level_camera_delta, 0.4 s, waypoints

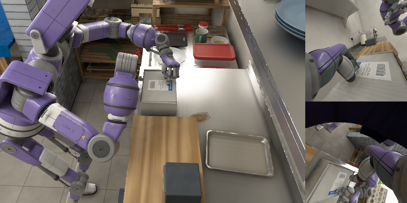R -74 697 890, 51 67 53, -85 30 43, 30, tips 15 16 124, 15 77 125, 6 44 74, -10 40 66. L 78 800 991, -4 80 -60, -45 52 73, 0, tips 21 -44 80, 17 -48 125, 6 -44 75, -10 -41 66. Base. Camera 885, 0 68 73, 100 0 0

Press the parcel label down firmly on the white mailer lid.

R501500500500500499499t500500500i500500500m500500500r500500500 L499474508502500500500t500500500i500500500m500500500r500501501 B500500500
